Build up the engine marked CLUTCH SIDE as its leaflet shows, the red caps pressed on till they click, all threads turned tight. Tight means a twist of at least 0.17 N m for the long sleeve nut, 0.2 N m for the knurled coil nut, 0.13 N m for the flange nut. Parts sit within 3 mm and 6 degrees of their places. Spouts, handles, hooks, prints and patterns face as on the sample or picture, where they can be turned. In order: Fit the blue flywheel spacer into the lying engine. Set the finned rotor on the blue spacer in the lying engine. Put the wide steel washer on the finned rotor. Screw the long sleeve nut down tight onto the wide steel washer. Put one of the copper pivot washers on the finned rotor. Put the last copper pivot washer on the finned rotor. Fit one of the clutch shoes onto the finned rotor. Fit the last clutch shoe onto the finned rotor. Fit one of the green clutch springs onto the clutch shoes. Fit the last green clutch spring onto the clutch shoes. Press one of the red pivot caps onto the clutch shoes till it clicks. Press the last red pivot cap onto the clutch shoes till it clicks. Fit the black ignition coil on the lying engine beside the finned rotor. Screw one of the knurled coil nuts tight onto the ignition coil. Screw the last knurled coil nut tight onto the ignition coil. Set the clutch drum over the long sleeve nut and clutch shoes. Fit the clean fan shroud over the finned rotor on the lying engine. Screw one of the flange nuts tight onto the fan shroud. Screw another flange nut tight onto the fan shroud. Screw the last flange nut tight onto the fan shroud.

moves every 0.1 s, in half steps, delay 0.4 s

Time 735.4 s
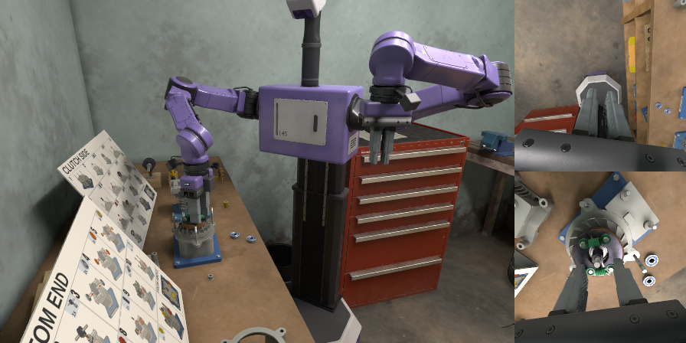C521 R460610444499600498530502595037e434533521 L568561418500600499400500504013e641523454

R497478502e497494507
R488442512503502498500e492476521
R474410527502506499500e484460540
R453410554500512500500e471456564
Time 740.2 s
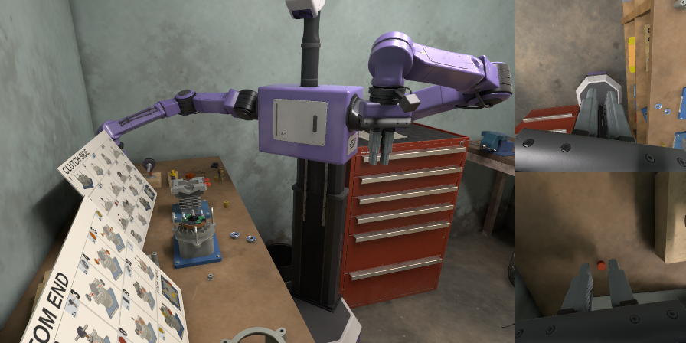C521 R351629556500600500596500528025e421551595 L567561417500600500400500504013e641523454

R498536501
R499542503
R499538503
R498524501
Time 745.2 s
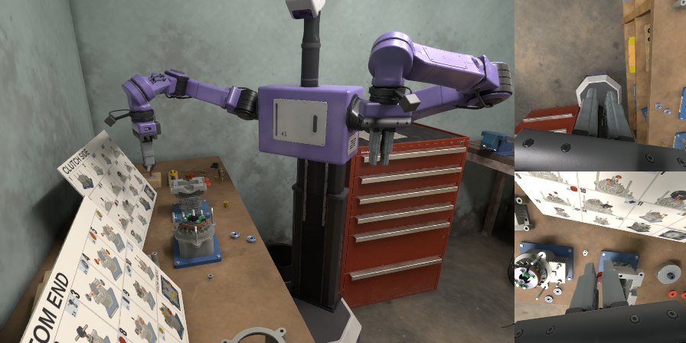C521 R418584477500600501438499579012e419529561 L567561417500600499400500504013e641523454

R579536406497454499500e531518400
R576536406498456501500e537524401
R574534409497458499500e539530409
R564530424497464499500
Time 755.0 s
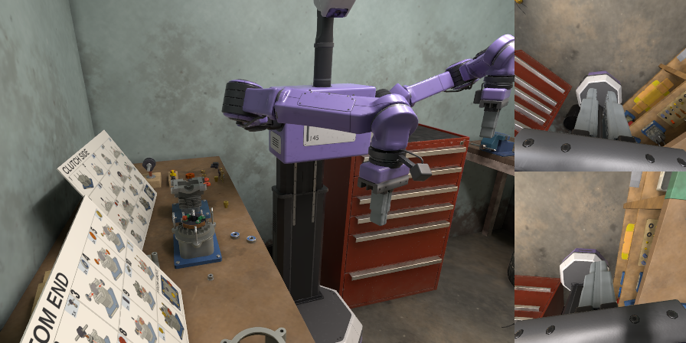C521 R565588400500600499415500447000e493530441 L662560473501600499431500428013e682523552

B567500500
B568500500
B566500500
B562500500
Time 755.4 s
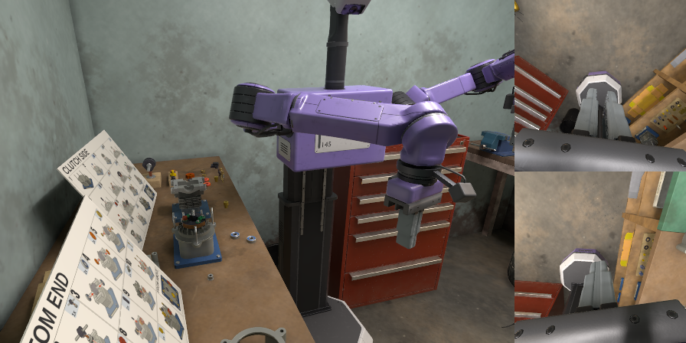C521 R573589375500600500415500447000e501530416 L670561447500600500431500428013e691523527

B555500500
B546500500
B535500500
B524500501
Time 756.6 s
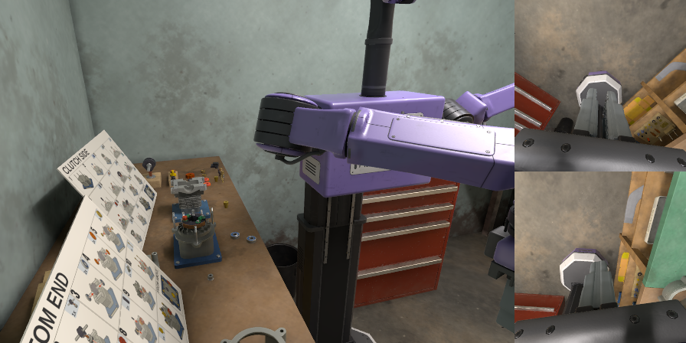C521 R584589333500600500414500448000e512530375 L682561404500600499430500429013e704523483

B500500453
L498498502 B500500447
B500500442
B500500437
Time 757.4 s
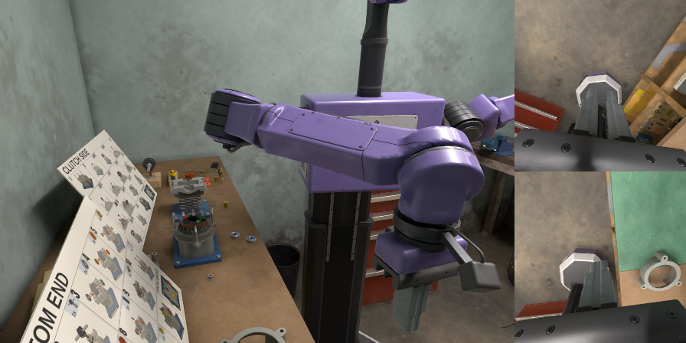C521 R546589335500600500404500472000e487530395 L658561377500600500414500450013e700523448

R498500500 B500500418
L498500500 B500500416
B500500413
B500500412
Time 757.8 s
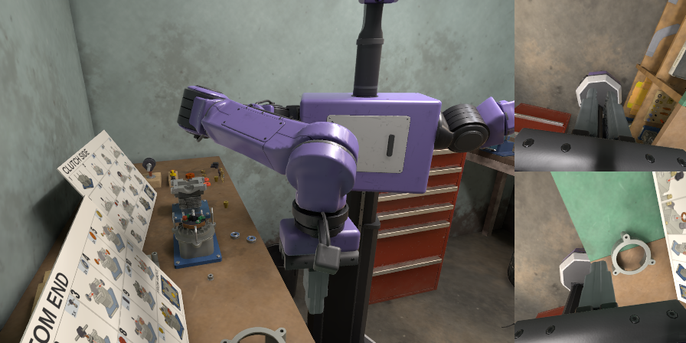C521 R515589344500600500400500494000e471530415 L634561361500600500405500469013e690523421

B500500411
B500500411
B500500410
B500500411
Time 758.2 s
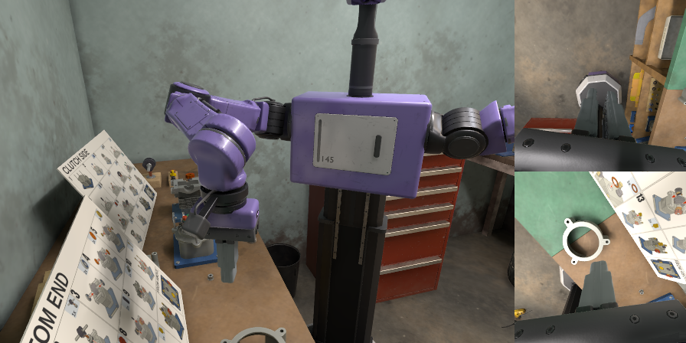C521 R483589362500600500402500518000e458530442 L603561350500600500400500494013e672523394

B500500413
B500500415
B500500417
B500500419
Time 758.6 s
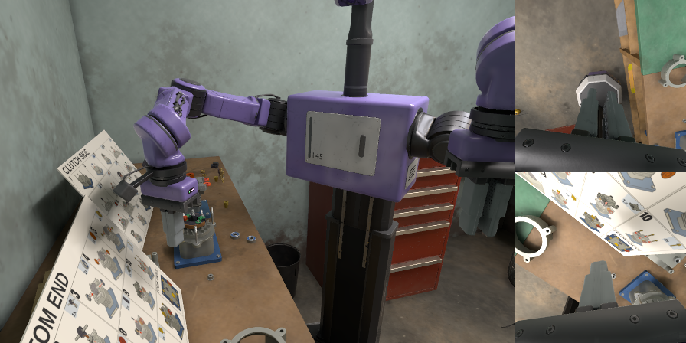C521 R456589389500600500410500543000e452530473 L568561346500600500402500520013e647523371

B500500423
B500500427
B500500431
B500500435
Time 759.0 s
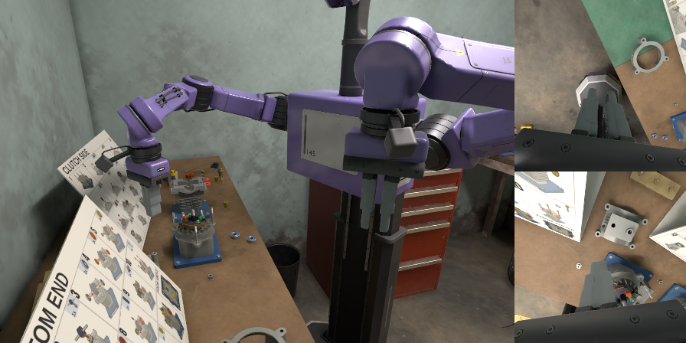C521 R437589420500600500423500563000e454530502 L536561351500600500410500543013e619523357

B500500440
R501500498 B500500446
B500500452
L503500499 B500500458
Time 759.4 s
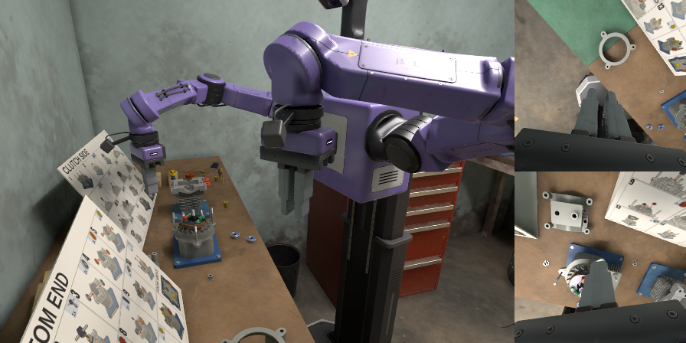C521 R429589446500600500435500576000e459530521 L514561360500600500419500558013e599523351

B500500464
B500500470
R502498499 B500500476
B500500483
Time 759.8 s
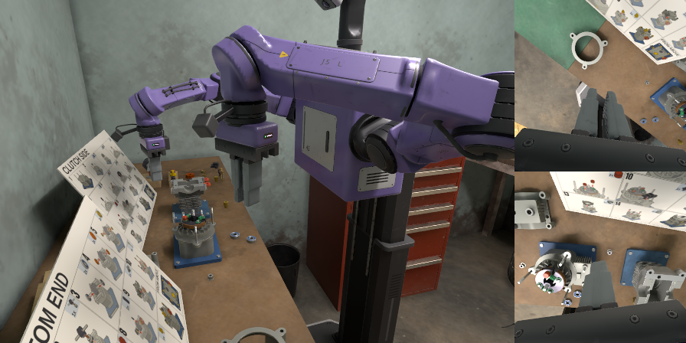C521 R425589468500600500448500585000e467530538 L496561370500600500429500570013e578523348

R501500496 L502500498 B500500490
hold
hold
L500500498
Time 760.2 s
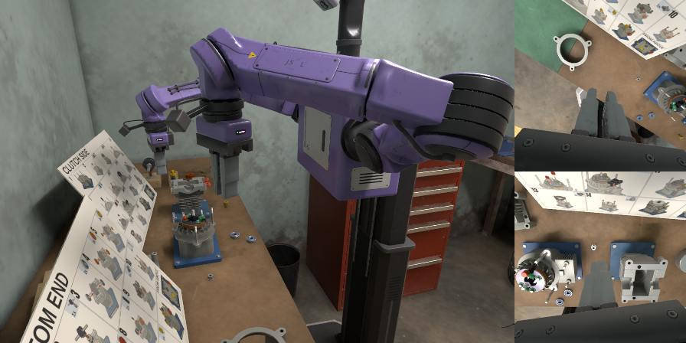C521 R425589481500600500455500590000e473530549 L487561377500600500435500576013e564523349

hold
hold
R506504522500512500500
R511510547500528500500
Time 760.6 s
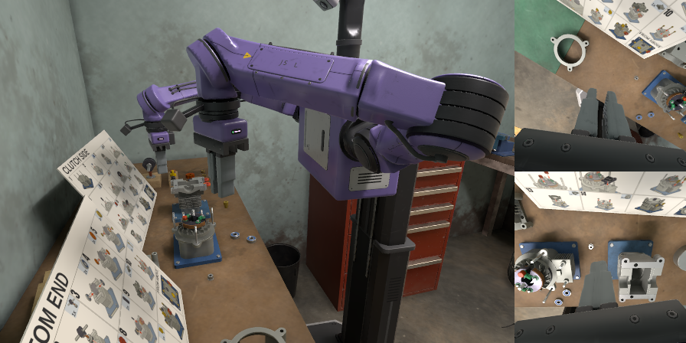C521 R425589481500600500456500590000e474530549 L487561378500600500435500576013e564523349

R518516581500548500500
R523520607500562500525
R525524624500572500500e541500605
R528526630500576500500
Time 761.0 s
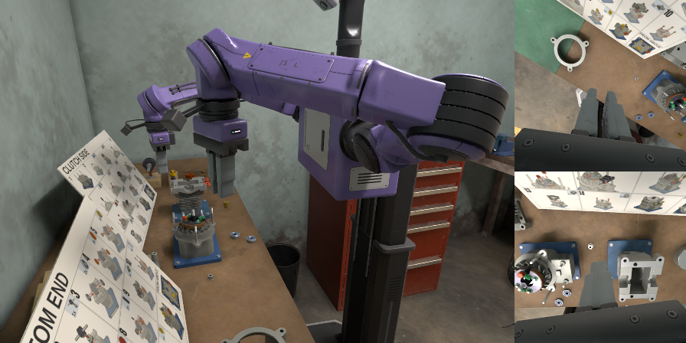C521 R426590484500600500462500592000e475530552 L487561377500600500435500576013e564523349

R528528630500578498500
R528528630500578498500
R528528630500578498500
R529528633500578500500e571528588
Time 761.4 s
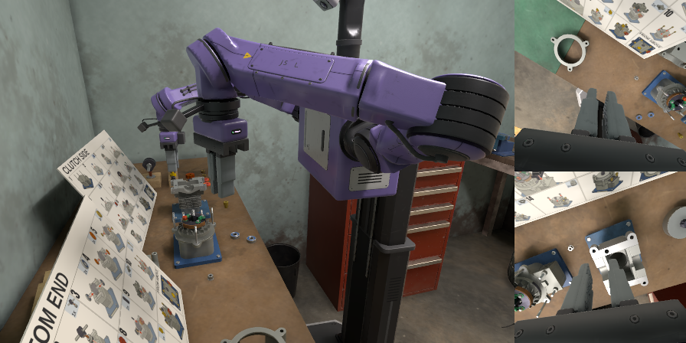C521 R430594504500600500502500600025e481529570 L487561378500600500435500576013e564523349

R529526633500578500500e578536586
R529528633500578498500e580544578
R527526632502578498500
R527528632502578498500
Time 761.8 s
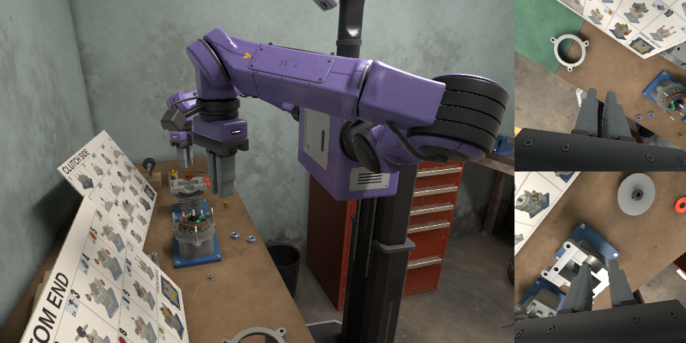C521 R434599527500600499547501588025e493532586 L487561377500600500435500576013e564523349

R527528632502578498500
R527528632500578498500
R527528634502578498500
R527528634502578498500
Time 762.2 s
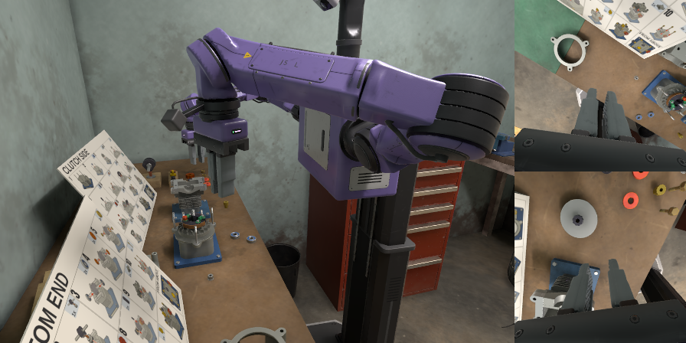C521 R439604550500600499583501556025e507540599 L487561378500600500435500576013e564523349

R529528635502580498500
R527526634502580500500
R529526635502580500500
R527532632502576498500
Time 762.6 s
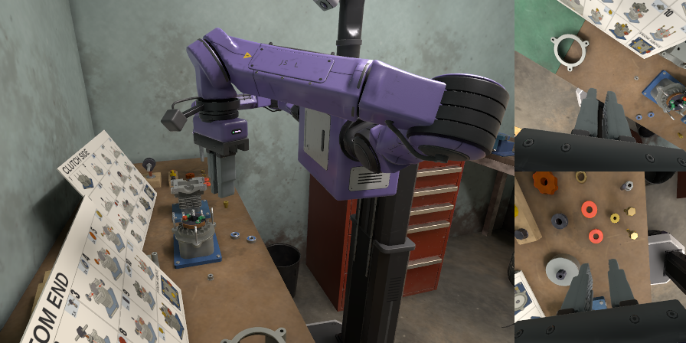C521 R444608570500600499598500518025e518548605 L487561378500600500435500576013e564523349

R526550620502568498500
R520570598502556498500
R513578564502536500500
R507572534502518500500
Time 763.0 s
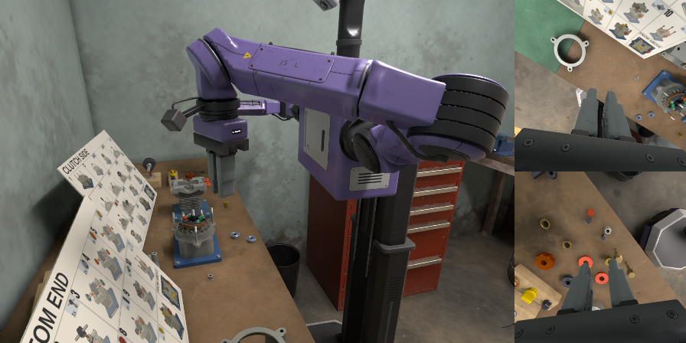C521 R449613596499600499594500465025e533561608 L487561378500600500435500576013e564523349

R501548513
hold
hold
hold
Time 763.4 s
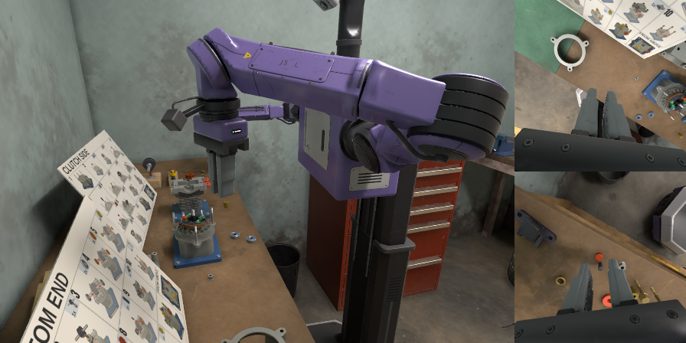C521 R452626609500600499581500442025e536563608 L487561378500600500435500576013e564523349

R504518501
R504536503
R504546503
R502538502
R500524500
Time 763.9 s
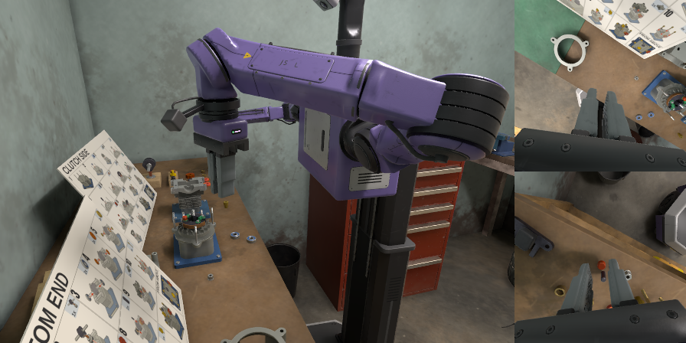C521 R452629610500600500581500442025e535563608 L487561378500600500435500576013e564523349

hold
hold
hold
R500500500500500500475
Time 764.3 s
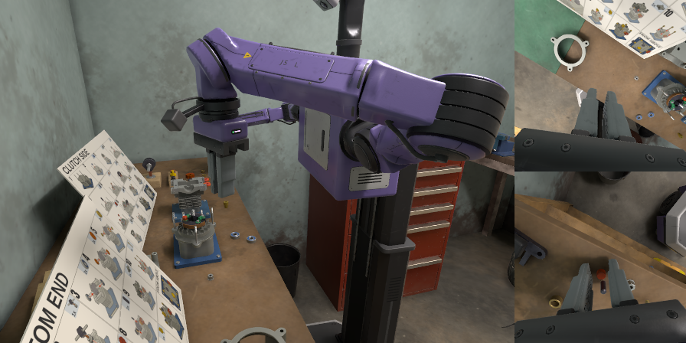C521 R453636610500600500581500442025e535563608 L487561378500600500435500576013e564523349

hold
hold
hold
hold
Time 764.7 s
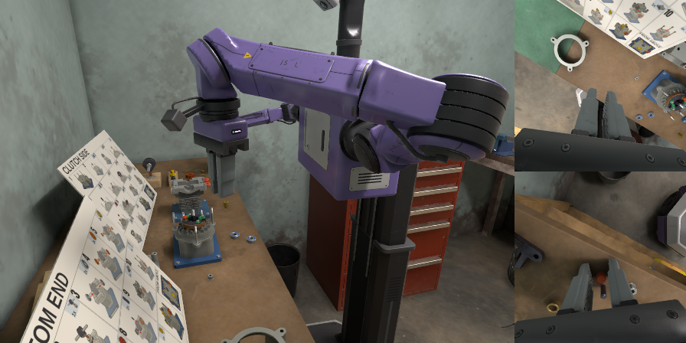C521 R453637610500600500581500442025e534563608 L487561378500600500435500576013e564523349

hold
R500476500
R500450500
R501414496
R501396486
R504400454500498498500
R505420419500496498500
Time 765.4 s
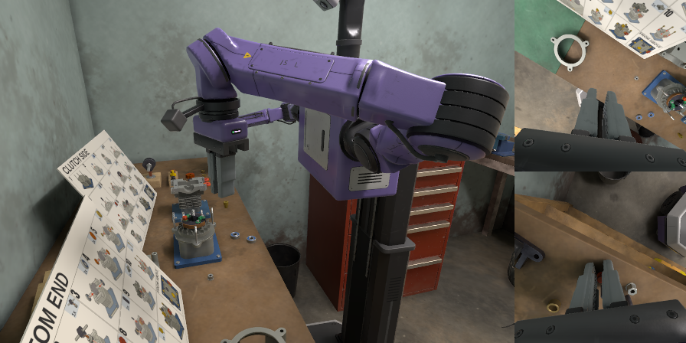C521 R452635610500600500581500442012e535563608 L487561378500600500435500576013e564523349

R507446387500494498500
R508466373498492498500
R508478365498492498500
R508482363498492500500
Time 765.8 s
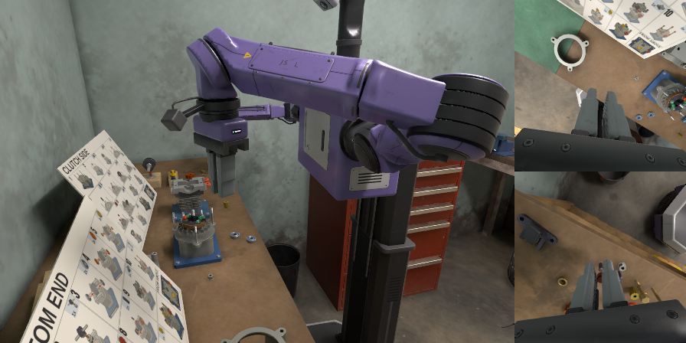C521 R453618606499600500582501442012e537562608 L487561378500600500435500576013e564523349

R508482363498492500500
R510482363498490500500
R510482363498492500500
R510482363498492500500
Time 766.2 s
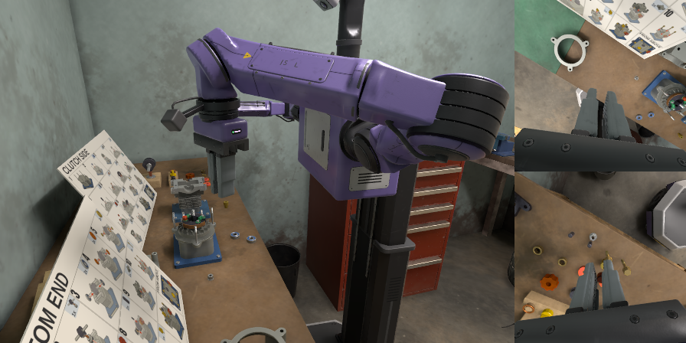C521 R454612587500600501584500445012e535560608 L487561378500600500435500576013e564523349

R510482363498492500500
R508480363498492500500
R508480363498492500500
R509480361498492500500
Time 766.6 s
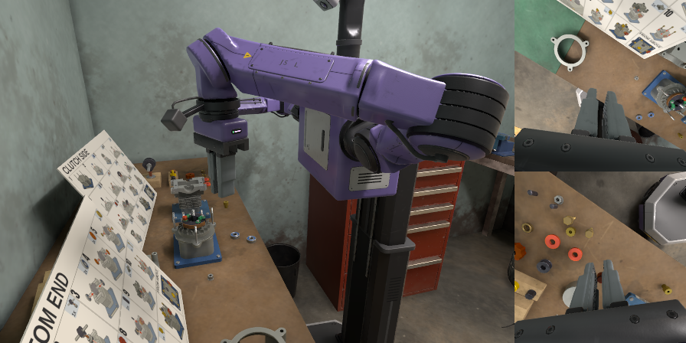C521 R455609563500600501586501450012e526554607 L487561378500600500435500576013e564523349

R511484361498490500500
R511486361498490500500
R510488363498492500500
R508488363498492500500e417450401
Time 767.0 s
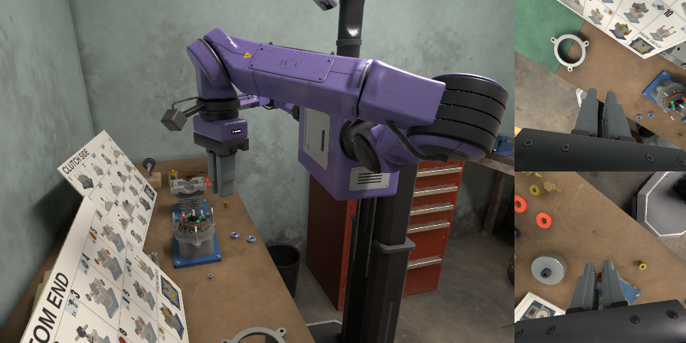C521 R457605537500600501589500454012e508541600 L487561378500600500435500576013e564523349

R508490363498492500500e424458394
R509490361498492500500e432466388
R511490361498492500500e441472383
R509490361498492500500e448480379
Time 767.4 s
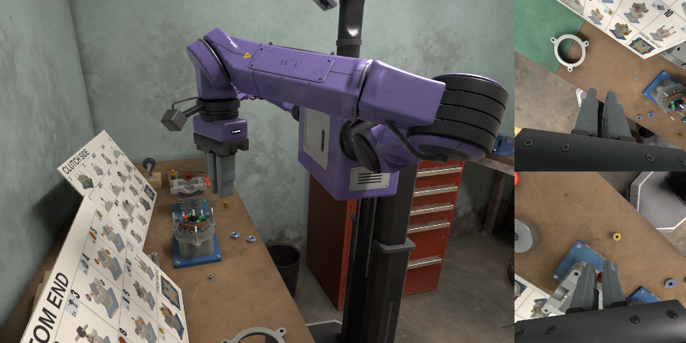C521 R458602513500600501591500459012e492530584 L487561378500600500435500576013e564523349

R508490363498492500500e456486376
R508490363498492500500e467488375
R510490363498492502500e475494374
R509490367498492502500e485498378
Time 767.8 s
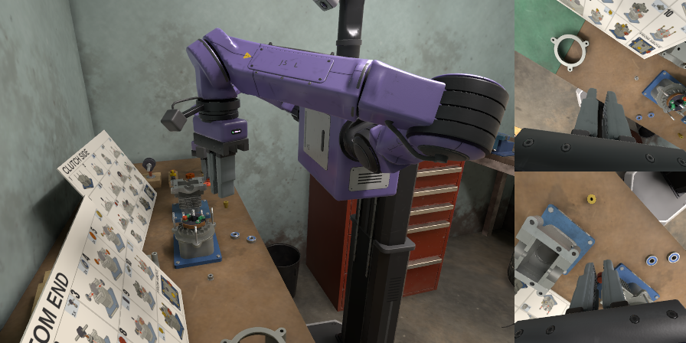C521 R459600489500600501593500464012e481524564 L487561378500600500435500576013e564523349

R508492385498494502500e492504394
R507496409498496500500e497506416
R504498444e500506449
R501500474498498500500
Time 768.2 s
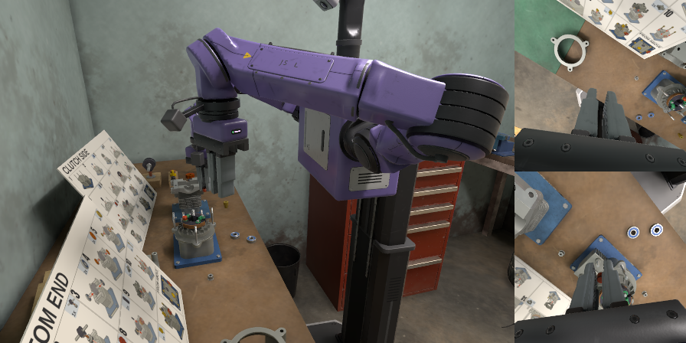C521 R461599468501600501595500468012e476523547 L487561378500600500435500576013e564523349

hold
hold
hold
R500516500
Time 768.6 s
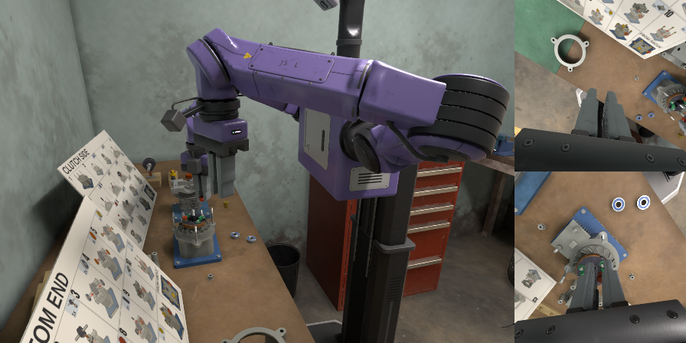C521 R462598450500600500596500471012e475523530 L487561377500600500435500576013e564523349

R500532502
R500546502
R500546502500500502500
R500540500
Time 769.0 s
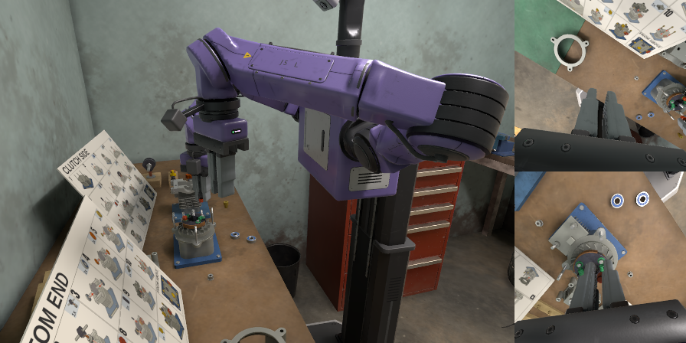C521 R462598450500600500596499471012e475524531 L487561378500600500435500576013e564523349

R500530500e495516497
R500522500e494516499
R500518500e496512499
Re498508500
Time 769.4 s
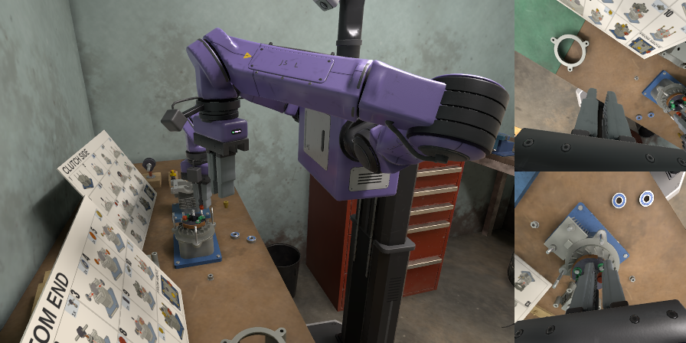C521 R462604450500600500596500471012e474526530 L487561377500600500435500576013e564523349

hold
hold
hold
R500502500500500500510
